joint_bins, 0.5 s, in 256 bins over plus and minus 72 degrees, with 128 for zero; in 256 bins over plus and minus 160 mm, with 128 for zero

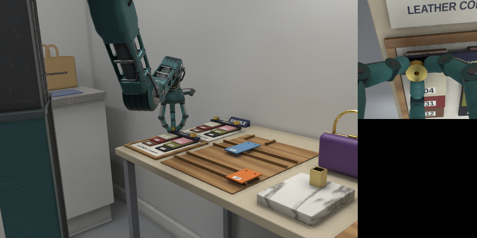R joints -55 21 87 15 -71 158, 332 411 843, 0 0 -100, -22 -98 0, 22, tips 0 -20 152, 16 9 152, -17 10 152. Torso joints 695. Base. Camera 4 -830 1193, 26 93 -24, 96 -28 -4

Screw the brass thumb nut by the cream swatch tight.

137 141 108 172 96 44 52 128 125 128 132 131 129 125 130 128 128 128 128 128
